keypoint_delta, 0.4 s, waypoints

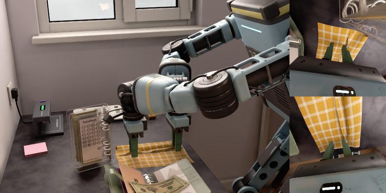R 98 533 1033, 0 100 0, -21 0 98, 27. L -49 532 997, -1 100 1, -22 -1 98, 27. Base. Camera 561, -1 32 95, 100 2 0

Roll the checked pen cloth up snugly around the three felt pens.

R515504437499501503501501494 L512504445502501496500500505 B500500500
